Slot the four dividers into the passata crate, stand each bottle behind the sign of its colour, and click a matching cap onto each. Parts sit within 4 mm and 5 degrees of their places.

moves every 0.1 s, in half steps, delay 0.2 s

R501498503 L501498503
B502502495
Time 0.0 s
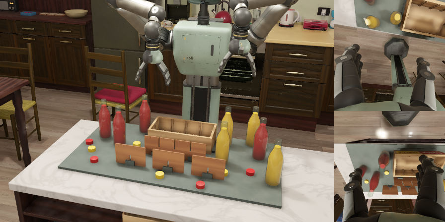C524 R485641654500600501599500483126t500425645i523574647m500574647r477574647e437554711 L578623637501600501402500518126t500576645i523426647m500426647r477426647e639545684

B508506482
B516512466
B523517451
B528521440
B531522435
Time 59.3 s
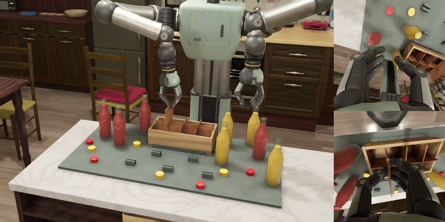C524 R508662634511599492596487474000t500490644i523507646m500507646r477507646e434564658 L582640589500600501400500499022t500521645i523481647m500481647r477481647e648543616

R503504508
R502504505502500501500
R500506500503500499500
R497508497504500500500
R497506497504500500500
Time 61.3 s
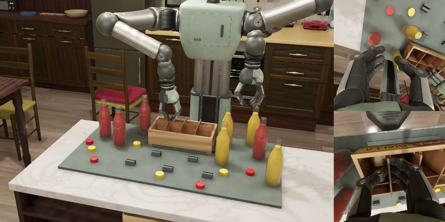C524 R508680634512599496595487473000t500490644i523507646m500507646r477507646e436575654 L582640589500600501400500499022t500521645i523481647m500481647r477481647e648543616

Lt500508503i500488503m500492502r500488503
Lt500526506i500461504m500475505r500461504
Lt500541504i500437495m500457503r500437495
Lt500545498i500432482m500454497r500432482
Lt500534495i500452479r500452479
hold
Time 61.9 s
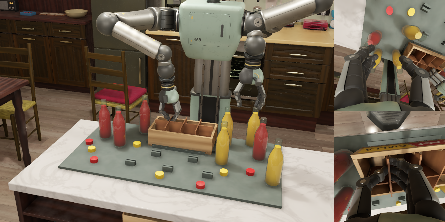C524 R508680634512599496595487473000t500490644i523507646m500507646r477507646e436575654 L582640589500600501400500499094t500554650i523423646m500443651r477423646e648543616

Rr500492496 Lt500511496m500493498r500491492
Lt500506498i500496496r500496496
Rt500509496i500495498m500495498r500494497 Lt500502499m500502500
Rt500503499i500498500m500498500r500498500 L501500503t500497499m500507500
Rt500499500i500501500m500501500r500501500 L504500502t500492500m500510500
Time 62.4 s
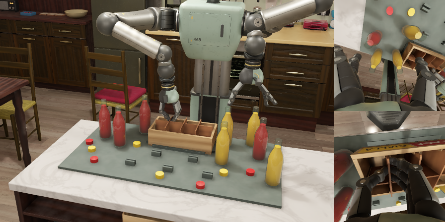C524 R508680634512599496595487473000t500490644i523507646m500507646r477507646e436575654 L582640589500600501400500499126t500574645i523399631m500426646r477401632e648543616

L507502503t500490500m500510500
Rt500499500i500501500m500501500r500501500 L507502503t500489500m500510500
R499496502i500501500m500501500r500501500 L508502502t500491500m500511500
R499490502t500497500i500503500m500503500r500503500 L510502502t500493500m500511500
R499476502t500492500i500508500m500508500r500508500 L510504502t500494500m500511500
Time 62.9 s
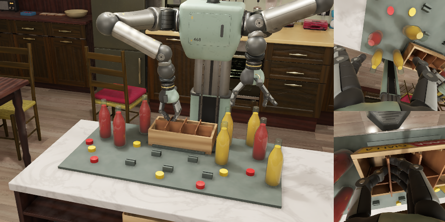C524 R508680634512599496595487473003t500488644i523509646m500509646r477509646e436575654 L583640589499600501400499499104t500563645i523401633m500441647r477402633e649544616

R498460499t500491500i500509500m500509500r500509500 L512504503499502497500t500494499m500511500
R486448487t500493500 L514506502t500493499m500512500
R469442472501500503500 L514506502t500492499m500512500
R449440463503500503500i500502500m500502500 L514508502t500491500m500512500
R433442460502500505500r500501500 L516508503t500491500m500510500
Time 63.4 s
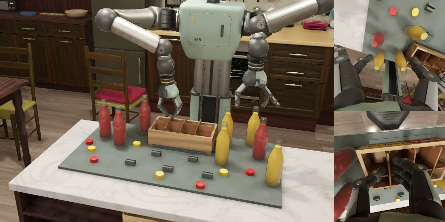C524 R504669630511599496596488473020t500480644i523518646m500518646r477518646e433568658 L587642588501600500400501499075t500552645i523402633m500459647r477402633e651545617

R423446462502500505500e481462535 L516508503499502497500t500491500m500505500e504498502
R420448463504500506500 L518508504t500491500m500504500
R417450464504500506500 L518508504t500491500
R417450464503500508500e497464521 L519510502501502498500t500490500
R420452463503500508500e503454517 L517510501t500498500m500505499
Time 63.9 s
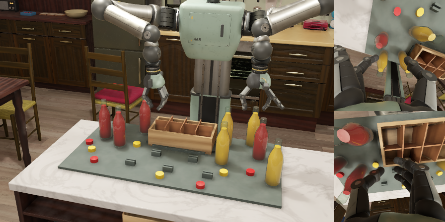C524 R486656620507600499596493473022t500479644i523519646m500519646r477519646e428559668 L591645588502600500400502500056t500542645i523402633m500468647r477402633e654546618

R419452461501500507500e506462511 L517510501t500496499i500498498m500509498r500498498
R420456463e503480508 L516508503t500498500i500496496m500499500r500496496
R421460466500502504500e505484504 L514508504t500499500m500498500
R436468473501502503500e507486499 L510508502t500497500i500496496m500495501r500493494
R456478482e509486495 L510508502t500497500
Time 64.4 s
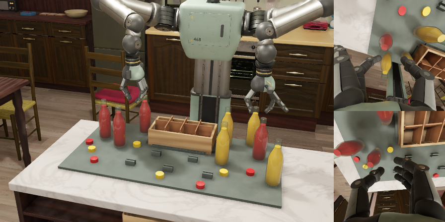C524 R463644609502600500596498473022t500479644i523519646m500519646r477519646e428551672 L596648588502600500400502501044t500535645i523402633m500473646r477402633e656547619

R478488490e509488495 L511506501r500496496
L510506502r500499499
R501498503 L508506502
L507504503i500496496
L505502503
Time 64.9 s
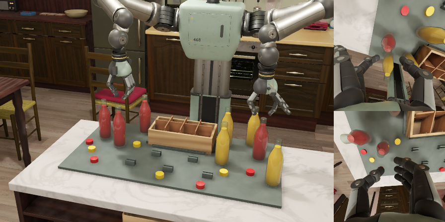C524 R455640605501600501596499473022t500479644i523519646m500519646r477519646e429548673 L598650588502600500400502501045t500533645i523403634m500470647r477397629e658549619

L504502502
hold
Li500496497
hold
hold
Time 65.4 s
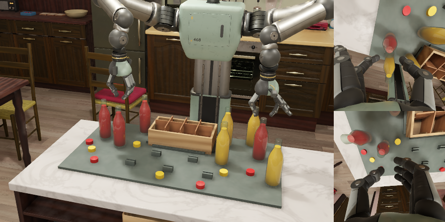C524 R454640606501600501596499473022t500479644i523519646m500519646r477519646e429548673 L599651588502600500400502501045t500532645i523403634m500470647r477397629e658549620

R501498503 L502512501499502497500t500497500i500496496m500504500
L503524499t500495500m500505500
L501532498t500495500m500505500
L503534499t500495500m500505500
L502528501t500495500m500505500e499526488
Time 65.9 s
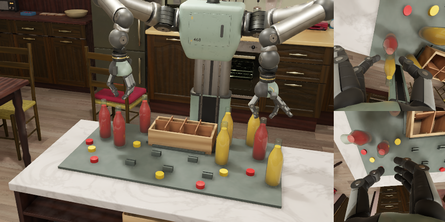C524 R454640606501600501596499473022t500479644i523519646m500519646r477519646e429548673 L599655587504600500400504502038t500529645i523401633m500474647r477397629e657551618

L502518501t500495500m500505500e504528491
L501508503t500495500m500505500
Lt500495500m500505500
Lt500495500m500505500
Lt500501500m500502500
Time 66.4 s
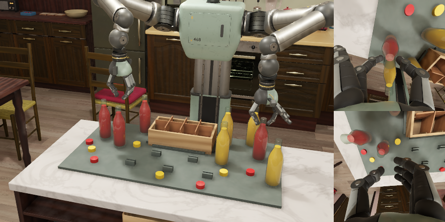C524 R455640606501600501596499473022t500479644i523519646m500519646r477519646e429548673 L599660587503600500400503502026t500523645i523402633m500480647r477397629e658556616

Lt500489496i500497498m500517493r500502502
Lt500477490i500500499m500534482r500505504
Lt500468483i500504503m500543471r500506505
Lt500469484i500506505m500542472r500506505
Lt500469484i500506505m500543472r500506505
